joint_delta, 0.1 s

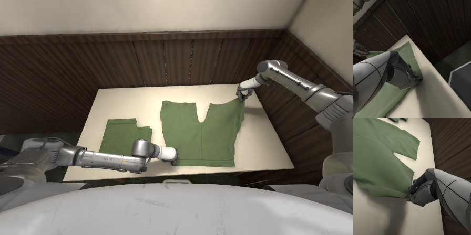R joints 47 56 -51 72 92 -67 -55, 670 -426 143, -8 -23 -97, 33 91 -25, 0, tips 18 45 134, 27 58 136, 6 58 135, -11 53 132. L joints 29 46 -93 120 18 -26 11, 305 22 20, 1 -17 -99, -4 98 -17, 0, tips 17 -42 135, 26 -54 136, 3 -51 135, -12 -51 131. Torso joints 858. Base. Camera 125 -1 762, 54 0 -84, 1 -100 0

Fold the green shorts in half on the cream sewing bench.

R495524515538526498512501t505537480i493478490m500489495r500499499 L499500500500499499500500t505459479i493523489m503510494r500499500 B500500500
